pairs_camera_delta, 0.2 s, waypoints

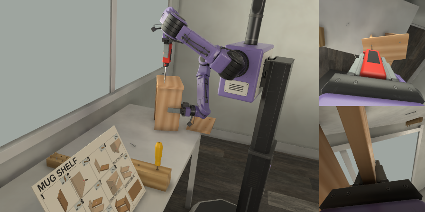R 61 19 1598, -100 -7 -6, 4 34 -94, 22. L 43 -291 1483, -8 93 34, 26 -31 91, 46. Base. Camera 1458, 7 -94 -34

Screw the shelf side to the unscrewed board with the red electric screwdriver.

R: position x=+0 y=+0 z=+0 rotation rx=+0.0 ry=-0.1 rz=-0.3 grip=-22 | L: position x=-2 y=+11 z=+5 rotation rx=-0.2 ry=+0.7 rz=-0.2 grip=-10 | base forward=+0 left=+0 turn_left=+0.0
